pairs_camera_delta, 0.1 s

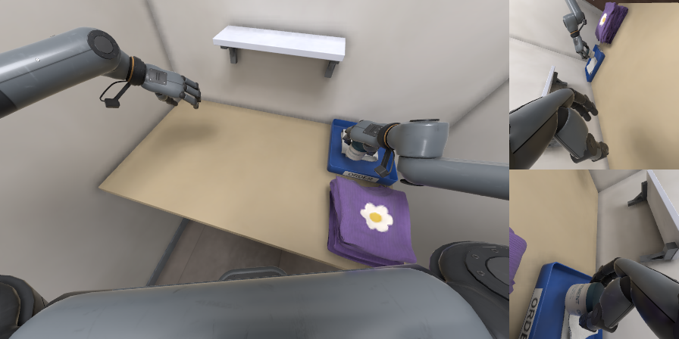R 347 -80 574, 43 21 88, -62 -65 45, 49, tips 17 10 124, 26 76 125, 6 76 124, -13 42 57. L -225 -215 556, 6 5 100, -100 -3 6, 52, tips 17 -12 124, 27 -81 124, 6 -81 124, -16 -81 121. Base. Head -4 55. Camera 537, 0 -58 -82

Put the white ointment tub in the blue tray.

R: position x=+0 y=+7 z=+11 grip=-15 thumb thumb_x=+2 thumb_y=+22 thumb_z=-3 index index_x=-1 index_y=-12 index_z=-2 middle middle_x=+0 middle_y=-11 middle_z=-3 ring ring_x=+0 ring_y=-1 ring_z=+0 | L: grip=+1 thumb thumb_x=+0 thumb_y=+1 thumb_z=+0 index index_x=+0 index_y=-1 index_z=+0 middle middle_x=+0 middle_y=+0 middle_z=+0 ring ring_x=+0 ring_y=+0 ring_z=+0 | base forward=+0 left=+0 turn_left=+0.0
